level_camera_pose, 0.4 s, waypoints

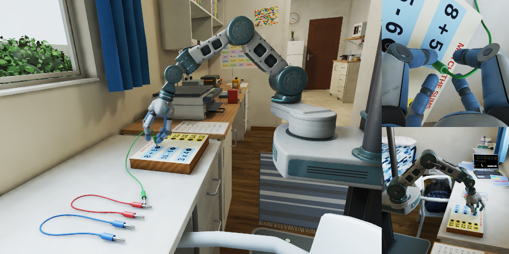R -168 296 842, -37 92 -11, -79 -25 56, 38, tips 0 -29 158, 29 0 158, 0 28 158, -29 0 157. Base. Camera 1140, -2 30 95, 100 5 0
R458574461463592489421475556038t500500500i500500500m500500500r500500500 B500500500

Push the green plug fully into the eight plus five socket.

R458574461465593488420477556017t500513500i487500500m500488500r512500500
